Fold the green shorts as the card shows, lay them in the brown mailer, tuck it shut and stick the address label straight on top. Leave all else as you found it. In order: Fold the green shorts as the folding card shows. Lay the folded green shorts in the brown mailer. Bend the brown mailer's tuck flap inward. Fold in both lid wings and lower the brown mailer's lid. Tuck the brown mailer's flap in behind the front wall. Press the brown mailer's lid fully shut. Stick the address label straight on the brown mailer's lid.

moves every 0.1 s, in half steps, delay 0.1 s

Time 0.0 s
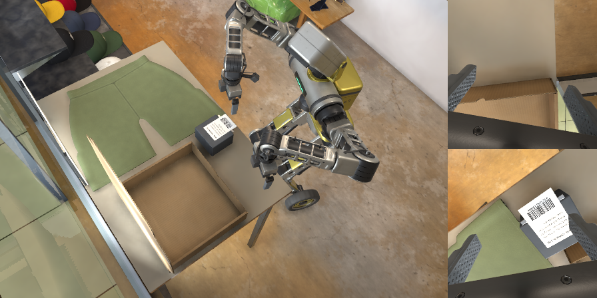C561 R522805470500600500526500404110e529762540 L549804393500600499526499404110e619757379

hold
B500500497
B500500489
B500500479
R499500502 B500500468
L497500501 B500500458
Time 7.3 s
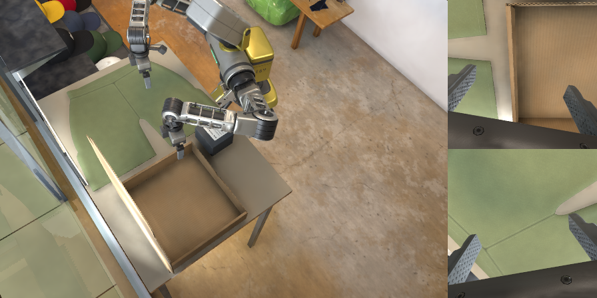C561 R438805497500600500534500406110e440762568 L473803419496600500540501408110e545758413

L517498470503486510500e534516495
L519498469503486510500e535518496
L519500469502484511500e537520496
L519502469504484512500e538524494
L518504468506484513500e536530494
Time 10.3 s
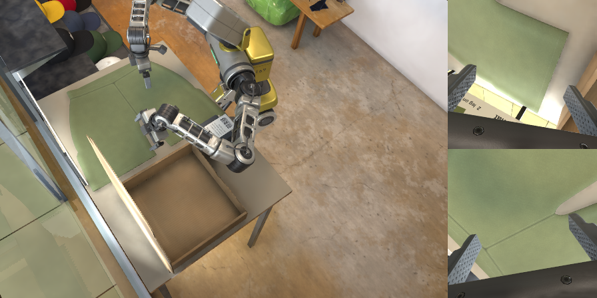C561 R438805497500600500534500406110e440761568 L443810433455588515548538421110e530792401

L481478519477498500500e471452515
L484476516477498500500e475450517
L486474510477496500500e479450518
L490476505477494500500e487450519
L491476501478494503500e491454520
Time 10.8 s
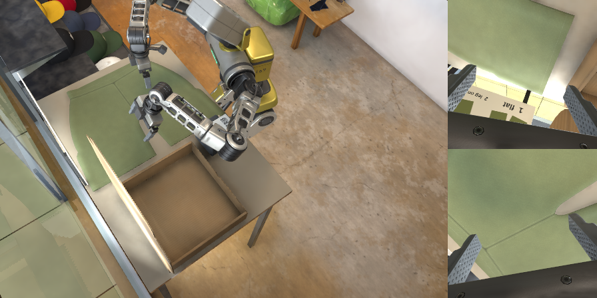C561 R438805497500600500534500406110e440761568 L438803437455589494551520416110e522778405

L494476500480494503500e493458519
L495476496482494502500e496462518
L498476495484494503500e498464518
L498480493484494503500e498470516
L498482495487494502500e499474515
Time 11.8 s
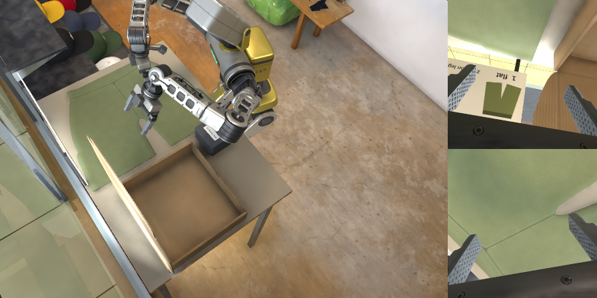C561 R438805497500600500534500406110e440761568 L436793435453582467558500419110e521762413

hold
hold
R493498502499498504497
R482498502498498506491
R471496503495496509500
R463496504492494512491
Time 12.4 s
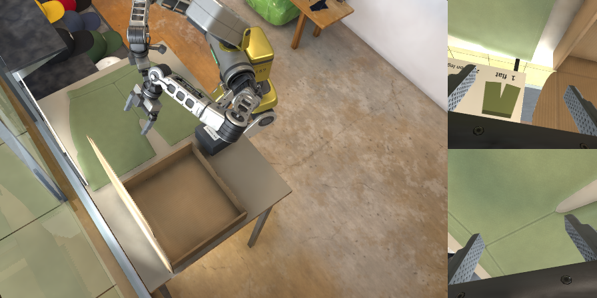C561 R437805497498600500535500406101e440761569 L436793435454582467559500419110e520761414

R453494507490492518500
R444492508489490519490
R440492507490490522500
R440492507490490522491
R442490507488490521500
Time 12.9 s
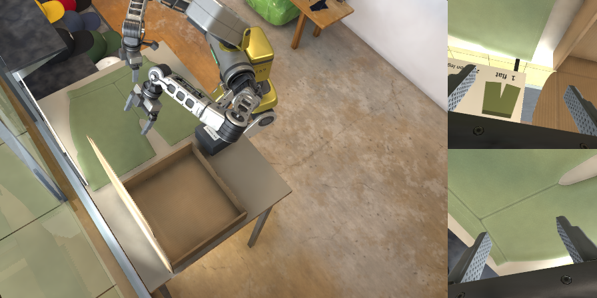C561 R423803499482598490542498409082e439762575 L436793435454582467559500419110e520761414

R442490509488490521490 L500498500
R442492507488488521500
R440492507488490521491
R440490507488490521500
R444490508489490519494
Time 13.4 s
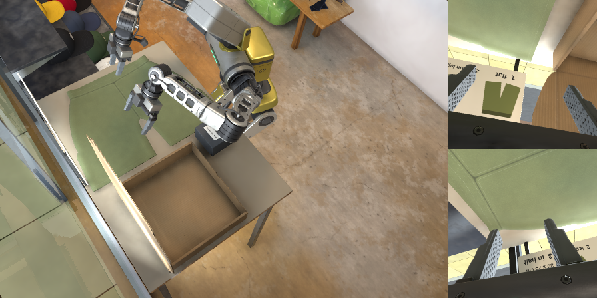C561 R407800501465591477551498414054e437765584 L436793435454582467559500419110e520761414

R451492506491492518500
R458492504492494516497
R469494504493494513500
R480496503495496507500
hold
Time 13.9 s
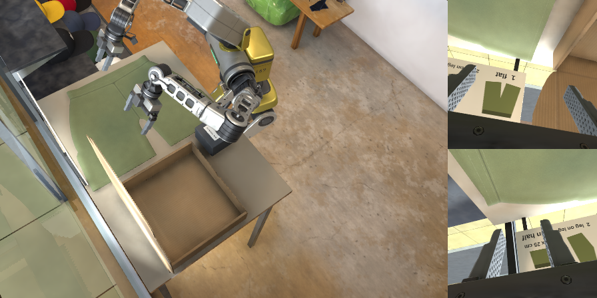C561 R395798503453582467558500418045e436768590 L436793435454582467559500419110e520761414

R498500499499500502500
hold
R500500500
L498502499
R494502498 L493506495
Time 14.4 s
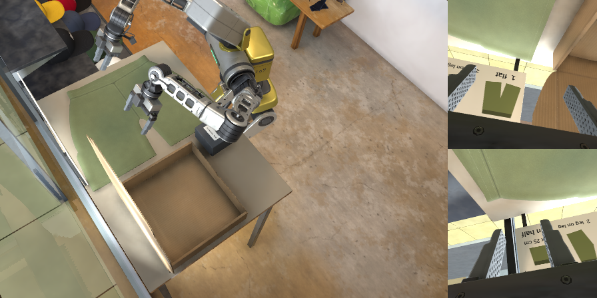C561 R394798503452581466558500419045e436769590 L436793435454582467559500419110e520761414

R488508498 L486510493499500502492
R480514495 L477516488
R475518493 L467520484500500500489
R468524493 L459528479
R463530491501500498500 L451534476500500500491
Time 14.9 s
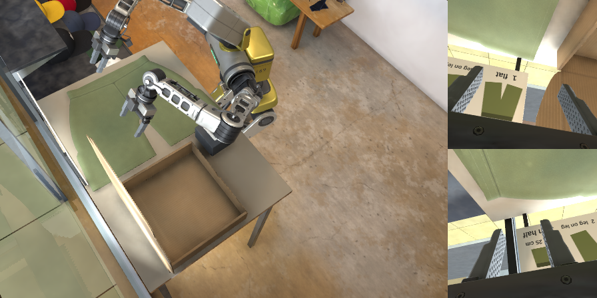C561 R389801502452581466558500419045e435770589 L430797432454582467559500419094e518763414

R461532491 L448536473
R461532491 L448536473499502502492e470512506
R463532491 L452538475e472510507
R465532490 L454538475499500502491
R465534490500500500500 L456538474
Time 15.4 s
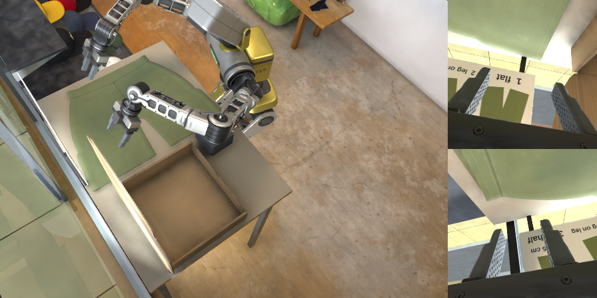C561 R379810499453582466558500419045e433775584 L417807425453582467558500419068e509767415

R465534490 L456538474500500500491
R468534489 L458536475
R470534489 L460538475500500500492
R472534490500500500500 L462538476
R474536491 L464538477499500502494
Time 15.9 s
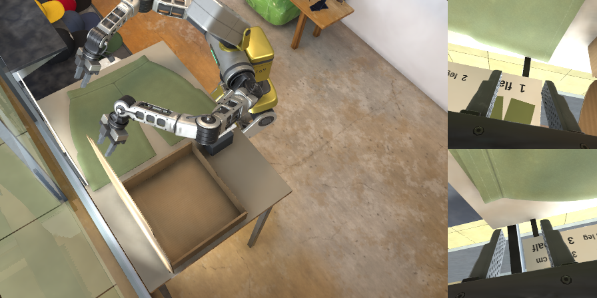C561 R370819496453582466558500419045e431781578 L405818418454582467558500419051e501773417

R474536489 L466538477
R474536489 L468540476
R477536488500500500500 L469540479
R479536488 L469540479e476520515
R479538488 L471540479
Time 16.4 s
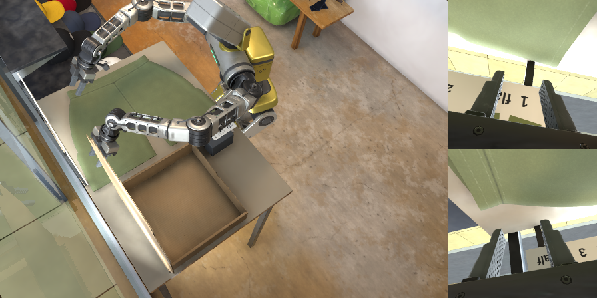C561 R363829493454582466558500419045e430787572 L396828412453582467558500419045e494780420

R478538490 L474540478
R482538490 L478540479
R484536490 L479538480
R486532493 L483532483
R489526494 L486528486
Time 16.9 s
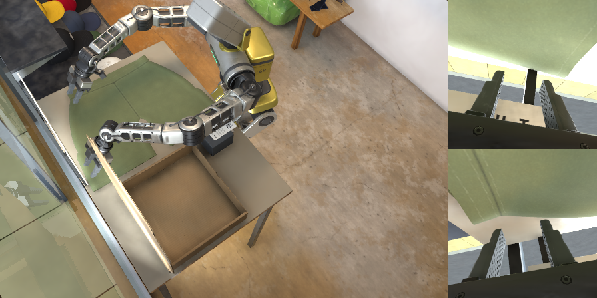C561 R358839491454582466558500419045e430794565 L389839406453582466558500419045e487787423

R493518495 L491520490
R495512496 L494514494
hold
hold
hold
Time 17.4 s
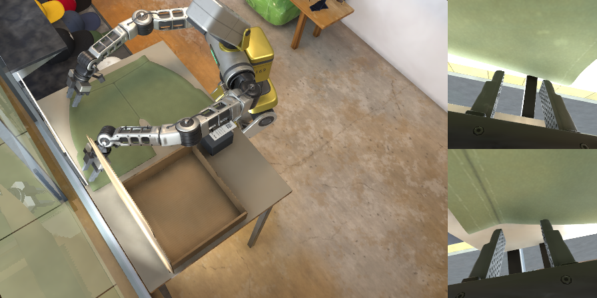C561 R356843490454582466558500419045e431797562 L387843404453582467558500419045e485791425

hold
R500502500 L501502498
R500508500 L500508500
R500514500 L500516500
R500516500 L500518500
R500516500 L500516500
R500512500 L500512500
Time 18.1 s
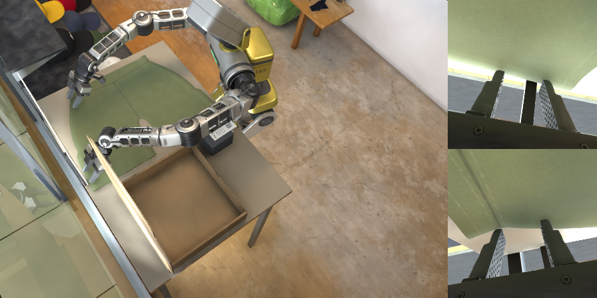C561 R356845490453582466558500419045e430798562 L387846404453582466558500419045e485792425

R500508500 L500508500
R500504500 L500508500
R500504500 L500510500
R498506499
L500510500
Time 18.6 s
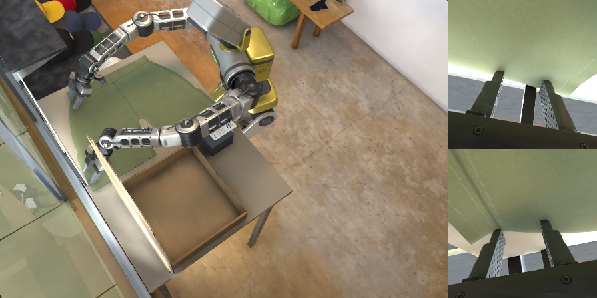C561 R356847490453582466558500419045e430799562 L387847404452581466558500419045e485793425

R500506500
R500508500
hold
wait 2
R500508500501500498494 L500510500501500498494
hold
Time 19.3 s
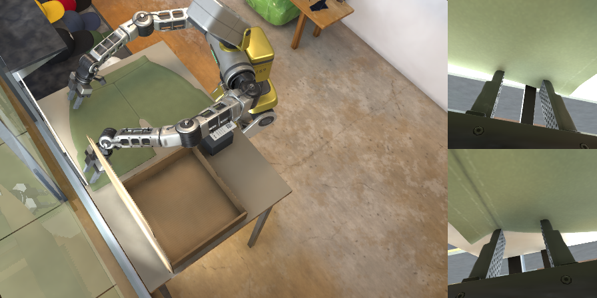C561 R356847490453581466558500419045e430799562 L387847404452581466558500419045e485793425

hold
hold
hold
hold
R500510500
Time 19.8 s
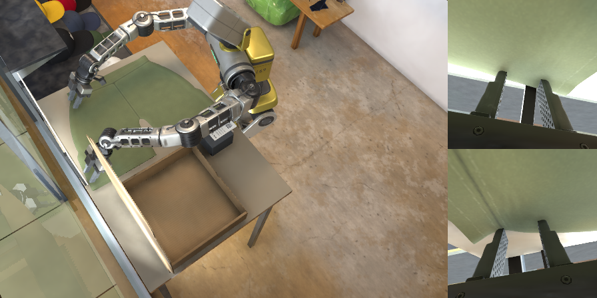C561 R356847490453581466558500419039e430799562 L387847404452581466558500419039e485793425

hold
R500510500501500498495 L500512500501500498494
hold
hold
R500508500501500498497 L500510500
hold
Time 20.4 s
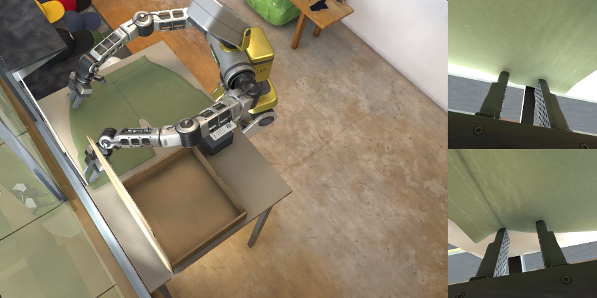C561 R356847490453581466558500419031e430799562 L387847404452581466558500419034e485793425

R500510500
R500510500501500498497 L500512500501500498494
hold
R501510498501500498497 L500510500
hold
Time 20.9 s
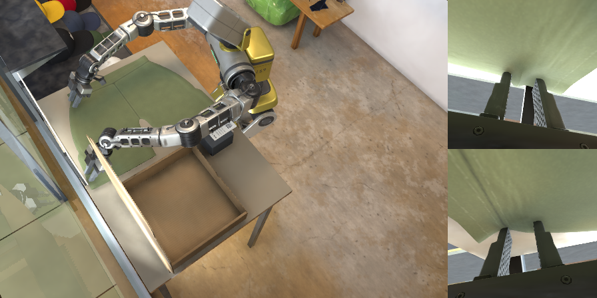C561 R356847490453581466558500419026e430799562 L387847404453581466558500419028e484793425

R501510498501500498497 L500512500503500499495
hold
R501508498501500498497 L501510498501500498497
hold
R501510498501500498496 L501512498501500498496
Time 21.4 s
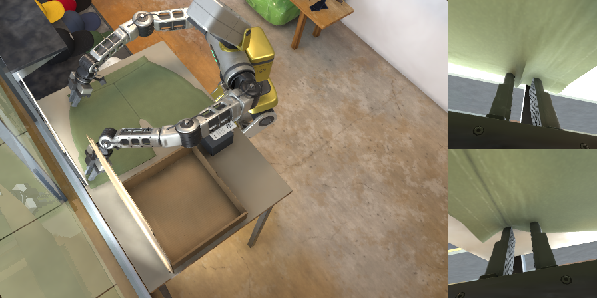C561 R356847490453581467558500419021e430799562 L387847404452581466558500419020e485793425

hold
R501508498
hold
R501510498501498498494 L501510498501500498494
hold
hold
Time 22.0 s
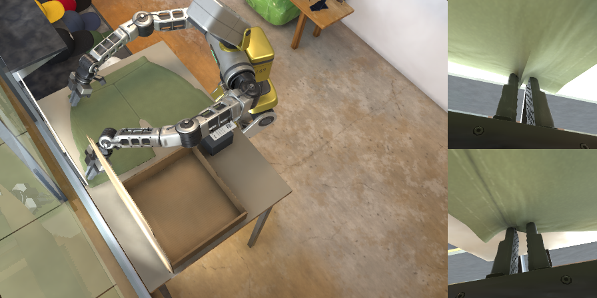C561 R356847490453582466559500419012e430799561 L387847405452581466558500418012e485793425

L501512498
R500508500501500498496 L501512498501498498496
hold
hold
hold
R500510500501500498495
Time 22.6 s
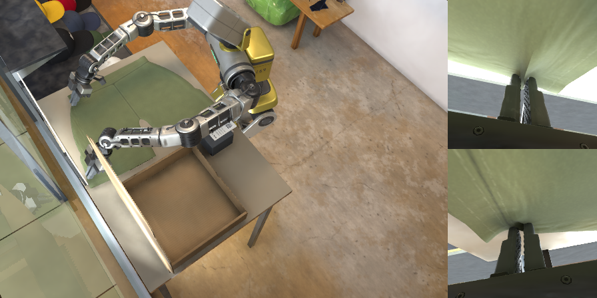C561 R356847490453582466559500419006e430799561 L387847405452581466558500419006e484793425

L501510496
hold
L501512496501500498495
hold
R498508499
L501510496
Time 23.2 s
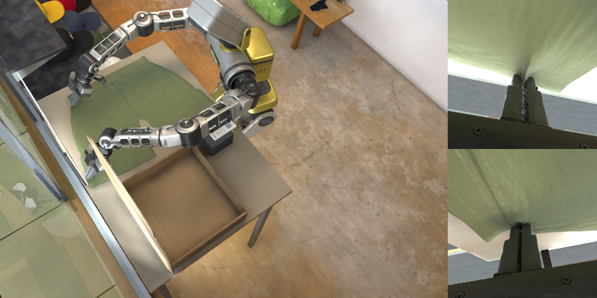C561 R356847490453582466559500419001e430799562 L387847405452581467558501419003e485793425

hold
R501510498 L501512496
hold
R500508500
hold
hold
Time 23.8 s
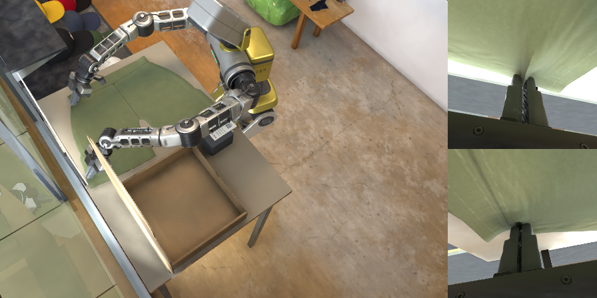C561 R356847490453582466559500419001e430799561 L387847405452581467558501419003e485793425

R500504500 L504504499
R504498501 L506496500
R505490504 L509484503
R506480506500502500500 L513470507
R509474505 L514464507
R509474505 L512466508
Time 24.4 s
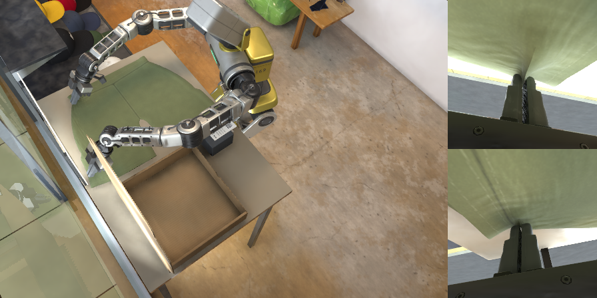C561 R357845490454582466558500419001e430797563 L389844406453582466558500419003e486790423

R509476505 L512468508
R507482505 L510476508501500498500
R501490503 L505488504
L500498500
hold
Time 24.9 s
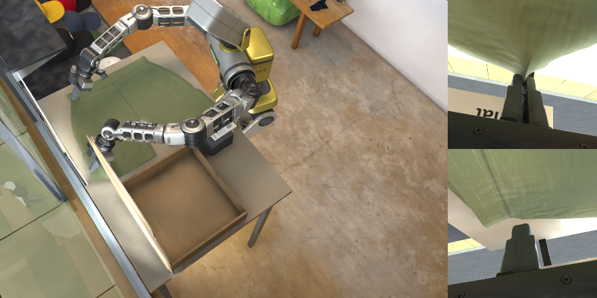C561 R359840492453582467558500419000e430794566 L392837408454582467558500419003e489786422

hold
R500500500500500500513 L500500500
R503500497
R505500491501500498538
R508500488503500497500
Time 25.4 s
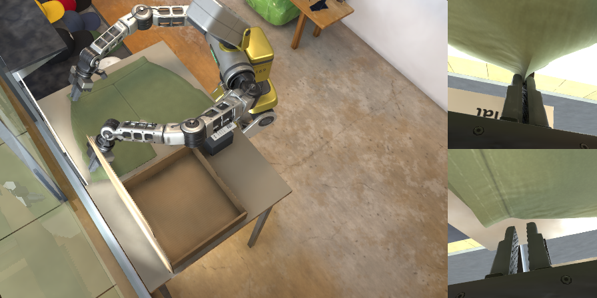C561 R359840491454582467558500419027e430794566 L392837407454582467558500419003e489786422

R511502487504500495524
R511500487504498495500
R508502490
R505512493501500498500
R503522497
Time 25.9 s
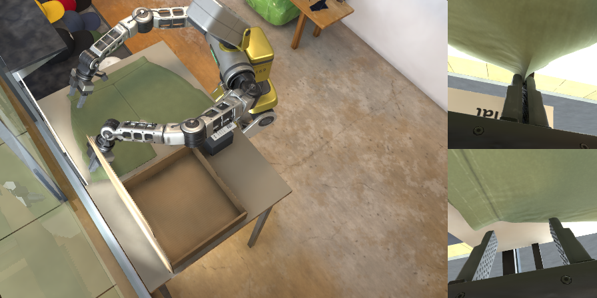C561 R361840488457584468559500419065e431794562 L392837407454582467558500419003e489786422

R503524497
R501520498
hold
R500504500
hold
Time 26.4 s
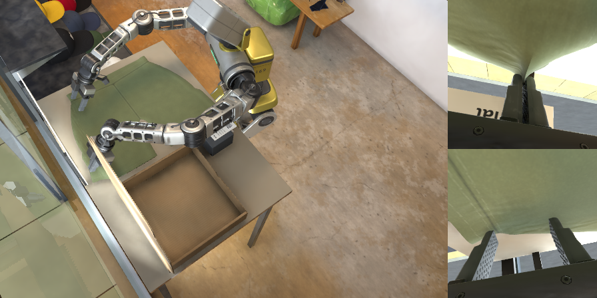C561 R362845488457585469558500419065e431796561 L392837407454582467558500419003e489786422

hold
R500502500
R500508500
R500514500
R500514500
R500510500
R500508500
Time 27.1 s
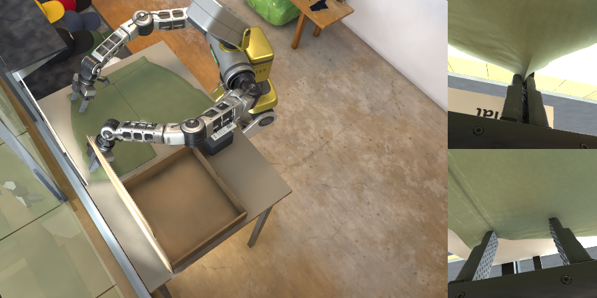C561 R362847488457585469558500419065e431797561 L392837407454582467558500419003e489786422

R500508500
R500508500
R500510500
R500510500501500498500
hold
hold
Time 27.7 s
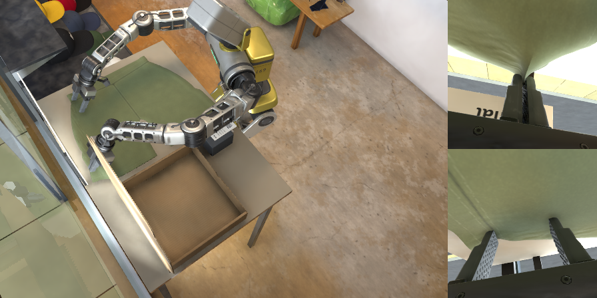C561 R362847488456584469558500419065e431797561 L392837407454582467558500419003e489786422

R500508500501500498493
hold
hold
R500510500
R500510500499500497494
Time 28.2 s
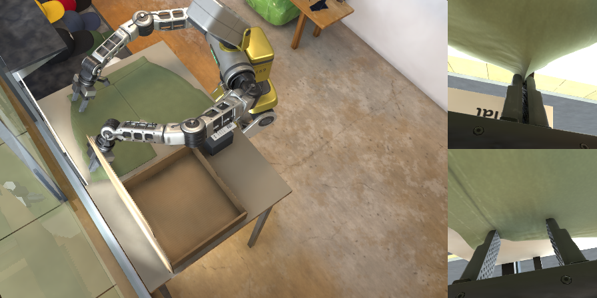C561 R362847488456585469558501419058e431797561 L392837407454582467558500419003e489787422

hold
R500510500501500498493
hold
hold
hold
R503510499499500497493
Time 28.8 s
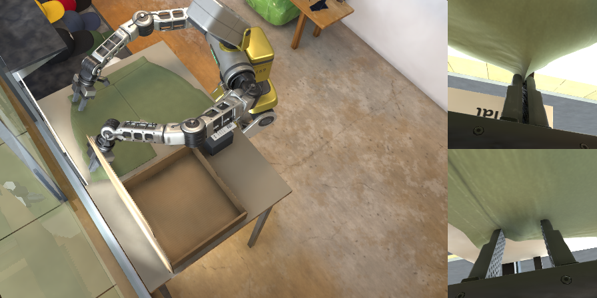C561 R362847488456585469558501419046e431797561 L392837407454582467558500419003e489786422

hold
R501510498501500498493
hold
R503508499501500498493
hold
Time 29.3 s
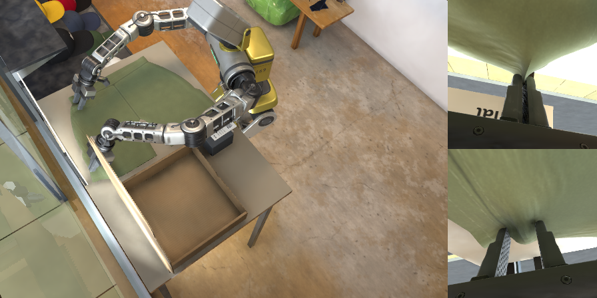C561 R362847488456585470558501419032e431797561 L392837407454582467558500419003e489786422

R500510500499500497494
hold
R500510500500500500493
hold
R499510502501500498494
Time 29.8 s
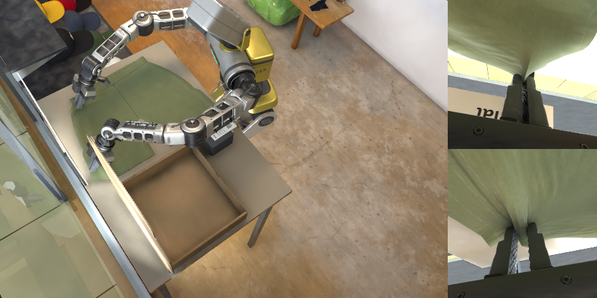C561 R362847487456584469558500419014e431797561 L392837408454582467558500419003e489786422

hold
R499510504501500498495
R499510504501500498495
hold
hold
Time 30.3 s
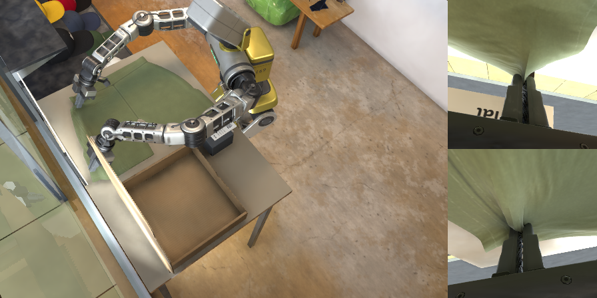C561 R362847487457584468559499419004e431797561 L392837408454582467558500419003e489786422

hold
R499512504
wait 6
R498510506
hold
hold
hold
R497512503
hold
hold
hold
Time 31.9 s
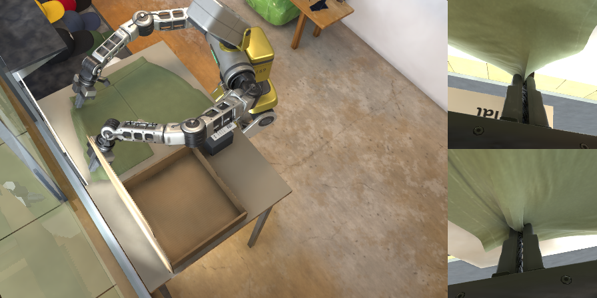C561 R362847487457584468559499419004e431798561 L392837408454582467558500419003e489786422

hold
R498510506
hold
hold
hold
hold
hold
hold
R499512504
hold
hold
hold
hold
hold
R498510506
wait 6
R497512503
hold
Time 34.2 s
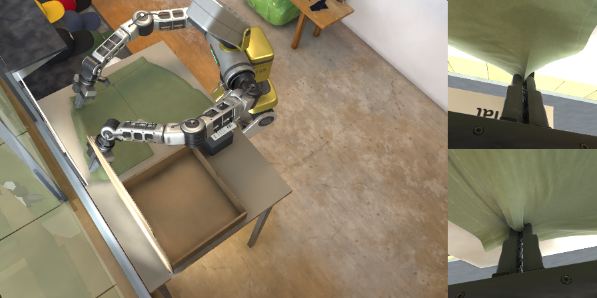C561 R362847487457584468559499419004e431798561 L392837408454582467558500419003e489786422

hold
hold
R498510506
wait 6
R499512504
hold
hold
hold
R498506506 L502496501
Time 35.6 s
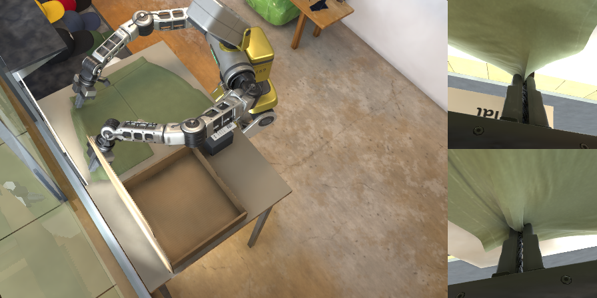C561 R362847487457584468559499419004e431798561 L392837408454582467558500419003e489786422

R498502506 L503488503
R500492506 L505478504
R502482507 L506472506
R503472510502502501500 L511464510
R505468510 L514458514
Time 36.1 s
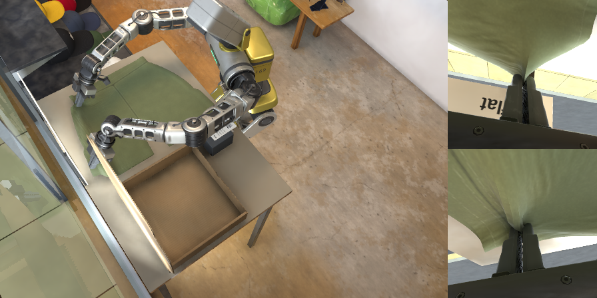C561 R363845488457585468559499419004e430796562 L393832409454582467558500419003e490784421

R506466508503500499500 L516454514
R507464509503500499500 L517454517
R507466511 L517454517
R507468511 L519454519497500501500e515470499
R509470510499500502500 L521454520
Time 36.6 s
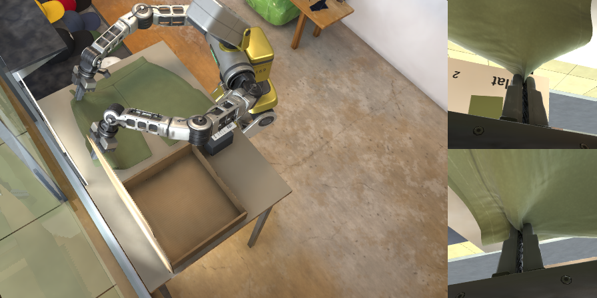C561 R365836490458585470558500419004e430791565 L398819413453582467558500419003e494779420

R509468512499500504500 L521452520499500502500
R510470514 L522452522499500504500
R510470514499500502500 L524452523497500503500
R509470516499500504500 L524454523
R509472516497500503500 L525454526497500501500
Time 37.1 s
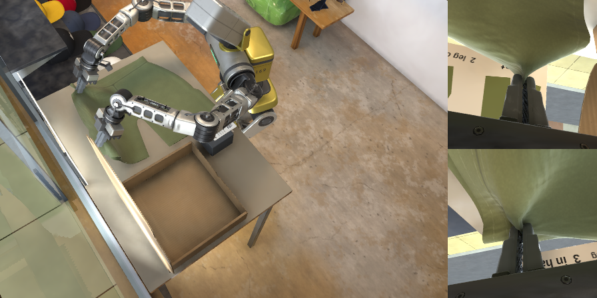C561 R368827493456584469558501419004e430787571 L404806419451580465558500419003e499772419

R509474516497500503500 L527456526497500503500
R511476517499500504500 L529458527e520474503
R511476517499502504500 L529462527e518474504
R510476519 L530462530e516478503
R512478519499500502500 L532464530e516480503
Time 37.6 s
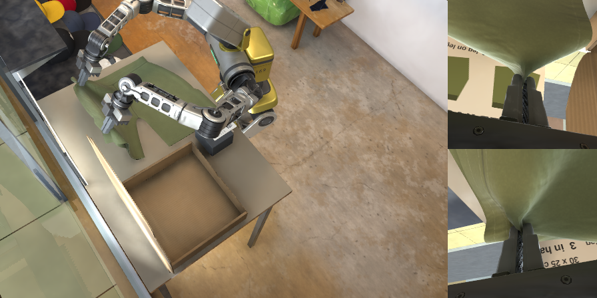C561 R371820497453582467558501419004e430783578 L411795427450579464558500419003e504765419

R512480519499500504500 L534464531
R512480521 L536466532
R512482519499500502500 L534468531
R510484519499500502500 L529474527
R509490516499502502500 L524480521
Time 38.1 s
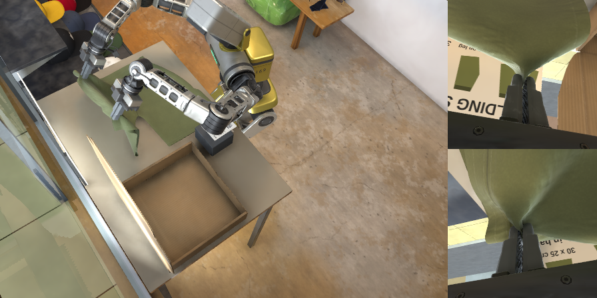C561 R375815502451580465559501419004e432780586 L420786435450579464558500419003e508761420

R504494512499502502500 L519486517
R501496509 L513490511
R500498506 L507494505
hold
hold
